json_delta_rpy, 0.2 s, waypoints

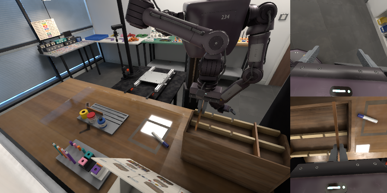R 458 -104 1157, 0 0 -100, -40 -92 0, 5. L 18 271 723, -20 66 -72, 71 61 36, 110. Base. Camera 906 -270 1576, -79 -13 -60, -9 99 -10

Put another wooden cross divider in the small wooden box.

{"right": {"position": {"x": 1.1, "y": 2.1, "z": -0.2}, "grip": 0.00}, "left": {"position": {"x": 0.3, "y": 0.2, "z": -0.1}}, "base": {"forward": -0.2, "left": 0.1, "turn_left": 0.0}}
